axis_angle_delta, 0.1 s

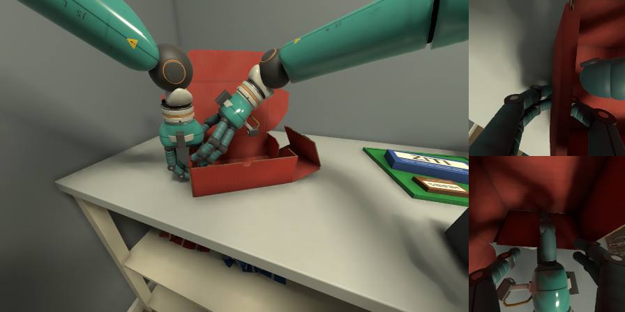R 530 84 916, -15 72 -68, -95 -29 -10, 83, tips 0 -51 146, 12 50 147, -12 49 146. L 531 117 842, 14 4 -99, 22 -98 -1, 3, tips 0 22 142, 12 3 144, -12 3 143. Base. Head 0 28. Camera 198 0 1068, 88 0 -47, 0 -100 0

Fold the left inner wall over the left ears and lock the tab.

right position: 0.1 0.2 -0.4; rotation: -0.26 0.96 -0.07 0.1; gripper: 8.4; thumb: 0.0 0.0 -0.1; index: 0.0 0.0 0.0; middle: 0.0 0.1 0.0
left position: -0.2 0.2 -1.4; rotation: 0.72 0.69 -0.10 1.2; gripper: 0.0; thumb: 0.0 -2.8 -1.3; index: 0.0 2.1 -1.3; middle: 0.0 1.8 -1.1
base: 0.0 0.0 0.0
